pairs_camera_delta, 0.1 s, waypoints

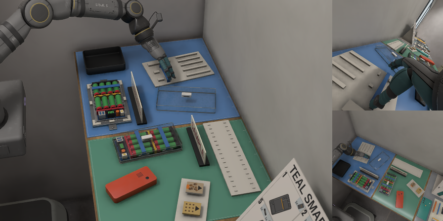R -1 -141 1697, 33 66 67, 37 57 -74, 81, tips 13 -14 101, 17 92 102, 4 93 103. Base. Camera 1043, 1 -75 -66

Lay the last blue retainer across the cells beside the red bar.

position x=+0 y=+8 z=+7 thumb thumb_x=+0 thumb_y=+1 thumb_z=+0 index index_x=+0 index_y=+0 index_z=+0 middle middle_x=+0 middle_y=+0 middle_z=+0 | base forward=+0 left=+1 turn_left=+0.0
